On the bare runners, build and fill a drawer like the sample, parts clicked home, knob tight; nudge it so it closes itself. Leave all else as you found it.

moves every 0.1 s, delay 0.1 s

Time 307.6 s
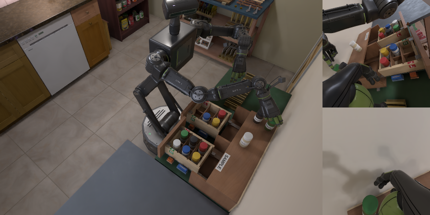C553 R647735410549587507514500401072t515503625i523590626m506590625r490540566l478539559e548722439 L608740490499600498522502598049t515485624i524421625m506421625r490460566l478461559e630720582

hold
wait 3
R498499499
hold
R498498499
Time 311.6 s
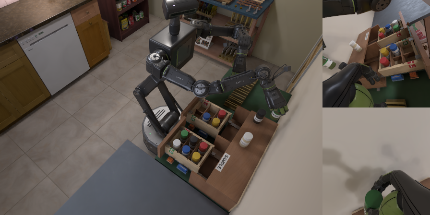C553 R646714413549587510521500402035t516519624i524569626m506570625r490541557l478541552e549711437 L608740490499600498522502598049t515485624i524421625m506421625r490460566l478461559e630720582

R466491519500482500500
R465499520500481499500r500502499e474520475
R465505521501481500500e470518475
R464509521501480501500e471519479
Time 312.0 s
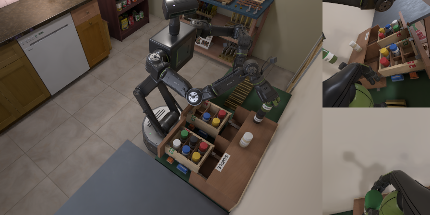C553 R632711422545586522545499411035t516519624i524569626m506570625r490543556l478542551e538719426 L608740489499600498522502598049t515485624i524421625m506421625r490460566l478461559e630720582

R465512522501480500500e474522484
R465513522500481500500
R466513522500481500500
R466514522501480501500
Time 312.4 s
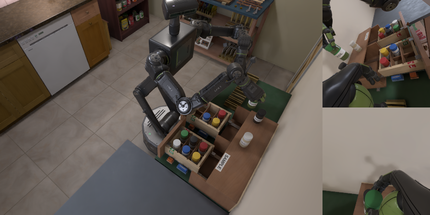C553 R617716432537587533568499427035t516519624i524569626m506570625r490543555l478542550e527728420 L608740489499600498522502598049t515485624i524421625m506421625r490460566l478461559e630721582

R466516521501480501500
R466517521501481500500
R466519522501481500500
R466519522501481500500
